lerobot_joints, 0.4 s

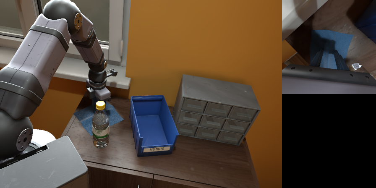R joints 52 52 95 0 32 37, 333 -357 13, 0 -1 -100, -100 -1 0, 47. Torso joints 852. Camera -328 -14 738, 59 -52 -62, -59 -80 10
{"j1.pos": 52.5, "j2.pos": 52.0, "j3.pos": 95.4, "j4.pos": -0.4, "j5.pos": 32.3, "j6.pos": 37.3, "grip.pos": 36, "t1.pos": 851.8}

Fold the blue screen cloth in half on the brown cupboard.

{"j1.pos": 52.7, "j2.pos": 52.6, "j3.pos": 95.4, "j4.pos": 0.5, "j5.pos": 31.8, "j6.pos": 36.3, "grip.pos": 32, "t1.pos": 851.4}
